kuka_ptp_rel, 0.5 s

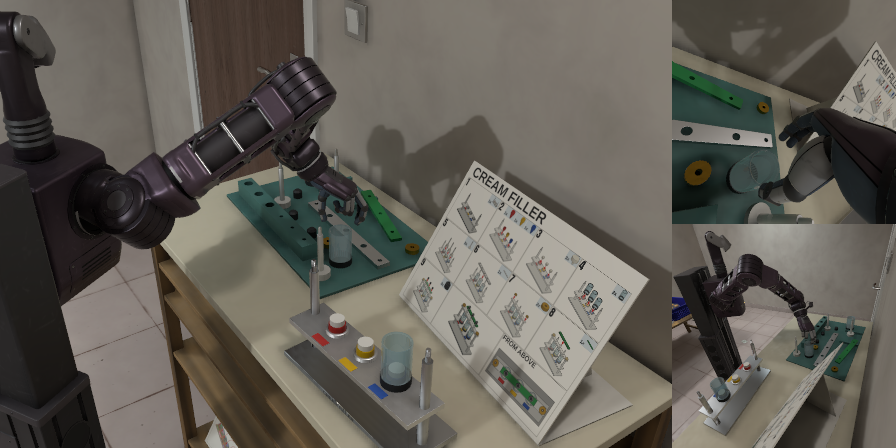R joints -48 143 24 110 -101 69 -48, 485 -307 117, -1 0 -100, 36 -93 0, 54, tips 13 6 104, 20 73 105, 5 73 105, -8 34 56, -18 33 50. Torso joints 654. Base. Camera -636 -857 862, 76 38 -52, 44 -90 -1

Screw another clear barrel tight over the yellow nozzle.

PTP_REL {A1 -0.83, A2 0.27, A3 0.45, A4 -0.53, A5 -0.25, A6 -0.01, A7 -0.23}
GRIP(54.3)
